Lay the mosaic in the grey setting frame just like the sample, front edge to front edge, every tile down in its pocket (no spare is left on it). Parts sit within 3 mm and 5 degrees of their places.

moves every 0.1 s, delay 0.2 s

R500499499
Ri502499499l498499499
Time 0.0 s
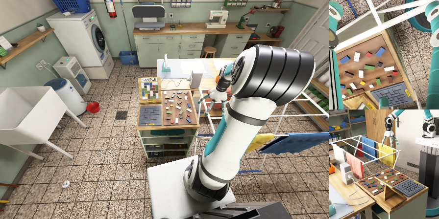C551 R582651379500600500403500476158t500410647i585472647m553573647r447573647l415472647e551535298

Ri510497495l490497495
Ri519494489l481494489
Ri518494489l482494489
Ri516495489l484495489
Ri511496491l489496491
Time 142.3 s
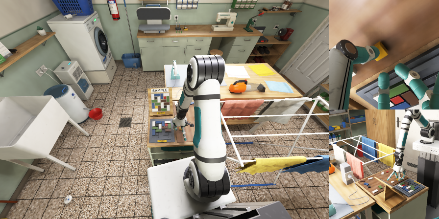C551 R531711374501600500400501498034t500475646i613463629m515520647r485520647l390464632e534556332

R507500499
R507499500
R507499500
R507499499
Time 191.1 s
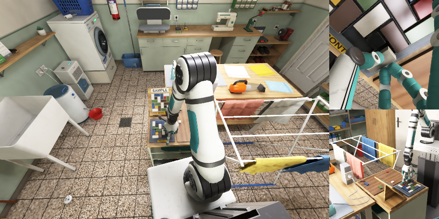C551 R514709361500600500600500503011t500486646i593470644m507511645r493511645l402468641e524551325

R501505500
hold
R501499499
hold
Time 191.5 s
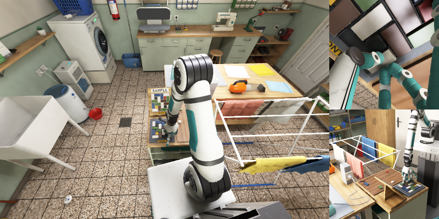C551 R514712361500600500600500504011t500486646i593470644m507511645r493511645l402468641e524554328

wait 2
R501500499t500510493i502500499m496493495r503493495l497499498
Rt500502497i509497494m501499498r499499498l492498494
Rt500493500i514495490m506506501r494506501l487496490
R501496500t500490502i512496491m508509502r492509502
R502488501t500490502i510497492r493509502l492497493
R506481505i508498493r496505501l494498494
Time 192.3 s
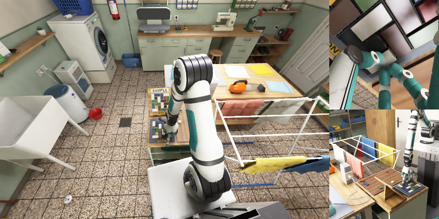C551 R514712361500600500600500504014t500485644i601467639m508512644r492512644l397466637e523554328

R518479518l496499496
R531481532500499500500
R542488541499496499500l498499498
R548495544498490496500
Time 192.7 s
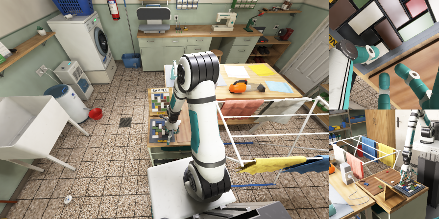C551 R517706365500600500600500504034t500475646i612464630m515520647r485520647l391464632e527550325

R549498545495480493500
R546499547493472491500l496499496
R539500550491468490500
R532501553490468490500
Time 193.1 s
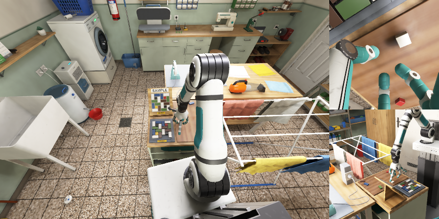C551 R536702384505600496598496521035t500475646i613464629m515521647r485521647l391464633e536554331

R521502550491473492500l497499498
R511504542493481494500
R504507527496489496500l497499497
R501509514499495498500
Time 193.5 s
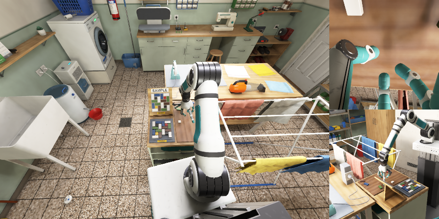C551 R551703405521597488578491562035t500475646i613464629m515521647r485521647l390464632e539568342

R500506505500498499500
hold
hold
R500499499
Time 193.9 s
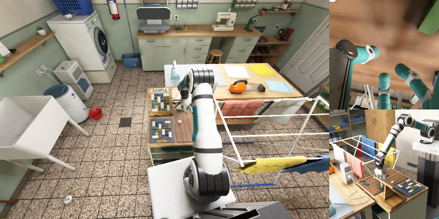C551 R552706413526596486571491570035t500475646i613464629m515521647r485521647l387463629e538577347

hold
hold
R500499499
R500499498
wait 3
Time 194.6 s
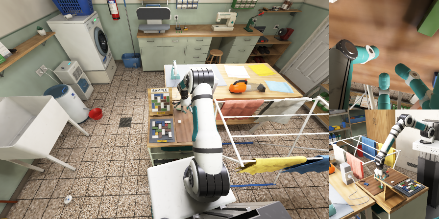C551 R552706413526596486571491570035t500475646i613464629m515521647r485521647l387463629e538576347

R500504500
R500509500
R500509499
R501506499
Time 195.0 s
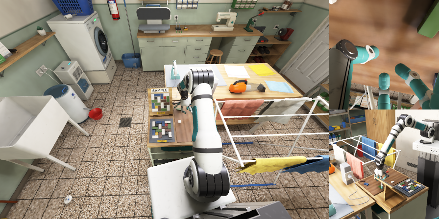C551 R552708414526596486571491570035t500475646i613464629m515521647r485521647l387463629e538577348

R505502499
R510500499
R514499499
R515499499
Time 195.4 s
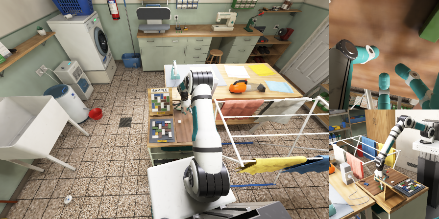C551 R553710413526596486571491570035t500475646i613464629m515521647r485521647l387463629e538579349

R516499498
R517499498
R517499498
R516499499
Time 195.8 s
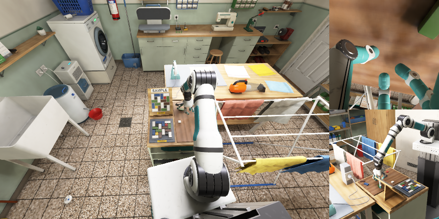C551 R560710413526596486571491570035t500475646i613464629m515521647r485521647l387463629e541579349

R514499499
R511499499
R506496499
R501492499
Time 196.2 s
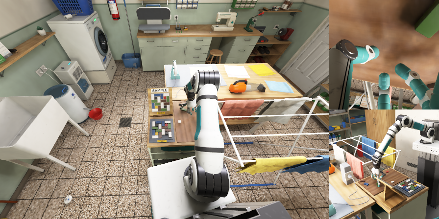C551 R566710413526596486571491570035t500475646i613464629m515521647r485521647l387463629e545579349

R498488499
R498486500
R496488504500498501500
R494492512500496503500
